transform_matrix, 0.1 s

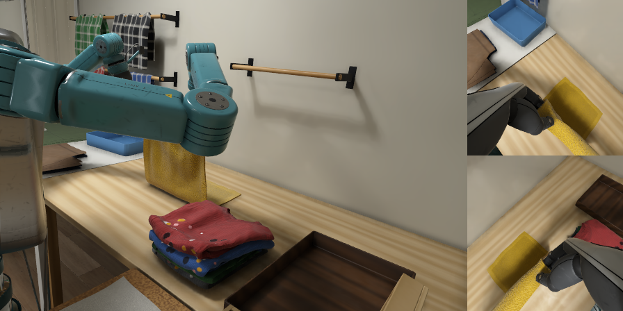R 536 -114 271, 10 78 -61, 31 -61 -73, 0, tips 15 41 123, 21 55 125, 4 53 123. L 506 123 283, 29 -74 -61, -15 -67 73, 0, tips 16 -42 123, 21 -56 125, 4 -55 123. Base. Camera -33 -836 462, 68 67 -28, 72 -69 8
right matrix: 0.946 0.308 0.100 0.536 0.116 -0.610 0.784 -0.114 0.303 -0.730 -0.613 0.271; gripper: 0.000; thumb: 0.015 0.041 0.123; index: 0.021 0.055 0.125; middle: 0.004 0.053 0.123
left matrix: 0.946 -0.150 0.287 0.506 0.117 -0.667 -0.736 0.123 0.302 0.730 -0.613 0.283; gripper: 0.000; thumb: 0.016 -0.042 0.123; index: 0.021 -0.056 0.125; middle: 0.004 -0.055 0.123
base: 0.000 0.000 0.000

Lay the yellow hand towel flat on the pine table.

right matrix: 0.957 0.279 0.076 0.517 0.116 -0.611 0.783 -0.116 0.265 -0.740 -0.618 0.253; thumb: 0.017 0.056 0.117; index: 0.020 0.043 0.120; middle: 0.004 0.052 0.122
left matrix: 0.957 -0.121 0.263 0.488 0.118 -0.665 -0.737 0.121 0.264 0.736 -0.623 0.264; thumb: 0.017 -0.056 0.118; index: 0.020 -0.044 0.120; middle: 0.004 -0.054 0.123
